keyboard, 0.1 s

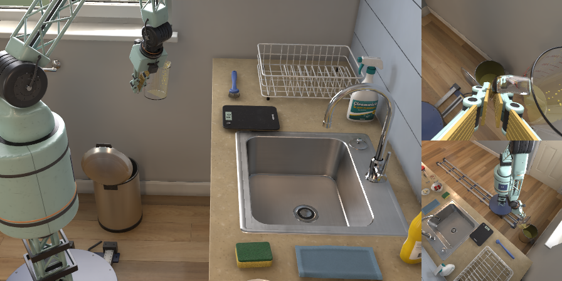R -289 1010 1821, -32 88 36, 82 6 58, 9. Base. Camera 1954, 1 58 82, 100 -2 0

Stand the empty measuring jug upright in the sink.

> d14 r14 s14 i1 e1 l1 x9
